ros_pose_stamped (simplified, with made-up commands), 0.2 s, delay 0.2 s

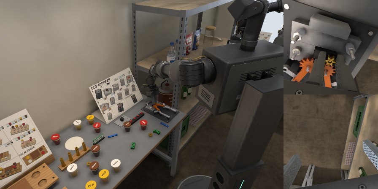R 399 -301 477, 0 0 -100, 63 78 0, 110. L 606 203 47, -14 -10 -98, 58 -82 0, 19. Base. Camera -587 713 983, 79 -27 -55, -33 -95 -1
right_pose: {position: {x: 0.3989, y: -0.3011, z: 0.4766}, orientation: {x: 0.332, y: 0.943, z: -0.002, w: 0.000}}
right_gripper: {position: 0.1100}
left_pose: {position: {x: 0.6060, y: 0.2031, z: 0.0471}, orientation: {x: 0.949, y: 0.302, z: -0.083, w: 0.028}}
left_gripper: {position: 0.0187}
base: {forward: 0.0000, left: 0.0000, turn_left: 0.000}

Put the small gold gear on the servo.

right_pose: {position: {x: 0.3989, y: -0.3012, z: 0.4765}, orientation: {x: 0.332, y: 0.943, z: -0.002, w: 0.000}}
left_pose: {position: {x: 0.6064, y: 0.2029, z: 0.0453}, orientation: {x: 0.949, y: 0.302, z: -0.082, w: 0.028}}
left_gripper: {position: 0.0336}
